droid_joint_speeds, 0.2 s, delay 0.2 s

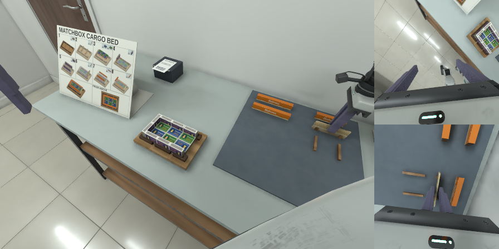R joints 67 88 -83 63 -83 75 -64, 331 -697 41, 0 0 -100, 61 -79 0, 15. L joints 123 40 -107 85 -66 98 -137, 492 239 307, 0 0 -100, 0 -100 0, 128. Torso joints 382. Base. Head -22 48. Camera 143 -29 529, 62 -25 -74, -37 -93 0

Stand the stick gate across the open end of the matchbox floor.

[0.03, 0.02, 0.04, 0.03, -0.03, 0.06, 0.01, 1.00, 0.00, 0.00, 0.00, 0.00, 0.00, 0.00, 0.00, 0.00, 0.000, 0.000, 0.000, 0.00, 0.00, 0.00]
